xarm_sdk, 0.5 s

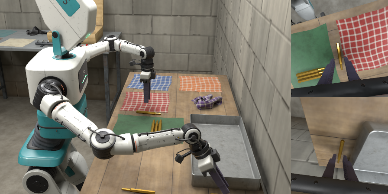R 716 -407 46, 53 -7 -85, 12 99 0, 24. L 426 283 92, 0 0 -100, 21 98 0, 34. Base. Camera 432 -1441 876, -1 91 -41, 100 1 0
right.set_servo_cartesian([716.1, -406.8, 46.4, -180.0, 32.0, 172.9])
right.set_gripper_position(159)
left.set_servo_cartesian([426.5, 283.2, 92.3, 179.9, 0.0, 168.2])
left.set_gripper_position(225)
base.move(0.0, 0.0, 0.0)

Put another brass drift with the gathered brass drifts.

right.set_servo_cartesian([726.2, -406.4, 21.0, -180.0, 32.0, 172.9])
left.set_servo_cartesian([426.3, 283.0, 92.4, 179.9, 0.0, 168.2])
base.move(-0.1, 0.0, 0.0)
